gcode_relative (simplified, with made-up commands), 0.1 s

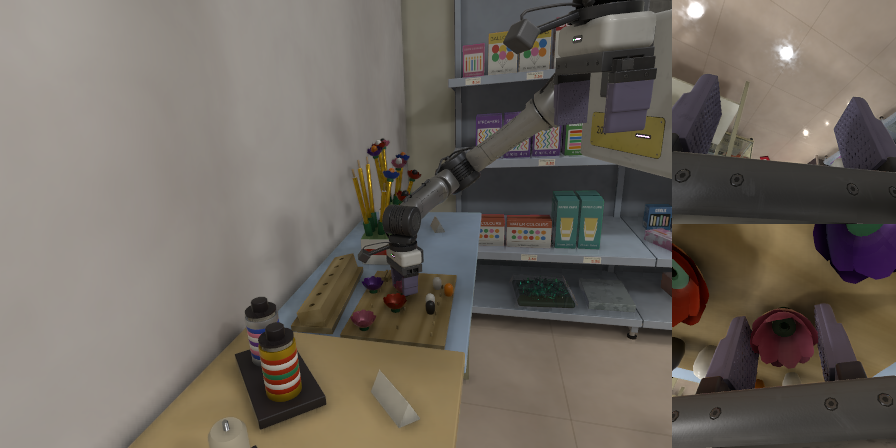R 506 -142 38, 0 0 -100, 29 -96 0, 48. L 342 327 466, 0 0 -100, 0 -100 0, 94. Base. Camera 644 832 525, 2 -95 -30, -100 1 -9

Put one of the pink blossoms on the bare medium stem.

T1 G91 G1 X0.2 Y0.0 Z2.1 A0.0 B0.0 C0.0 S44.8
